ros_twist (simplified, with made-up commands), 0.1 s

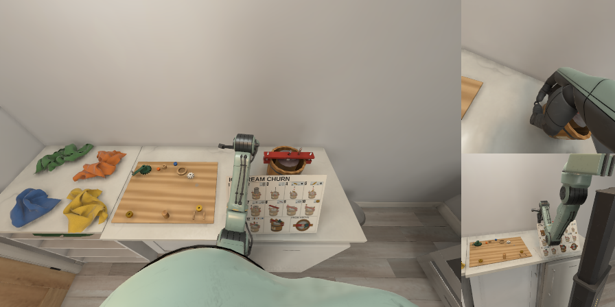R 581 -344 194, 1 -1 -100, 71 -71 1, 1, tips 22 41 129, 25 69 131, 8 54 78, -13 51 69. Base. Head -25 49. Camera 101 -33 872, 60 -28 -75, -43 -90 0

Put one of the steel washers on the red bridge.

twist: {linear: {x: -0.028, y: -0.221, z: 0.086}, angular: {x: -0.01, y: -0.07, z: 0.27}}
gripper: {position: 0.000}
thumb: {thumb_x: 0.000, thumb_y: 0.000, thumb_z: 0.000}
index: {index_x: 0.000, index_y: 0.000, index_z: 0.000}
middle: {middle_x: 0.000, middle_y: 0.000, middle_z: 0.000}
ring: {ring_x: 0.000, ring_y: 0.000, ring_z: 0.000}
cmd_vel: {linear: {x: 0.000, y: 0.000}, angular: {z: 0.00}}
head: {pan: 0.00, tilt: 0.00}
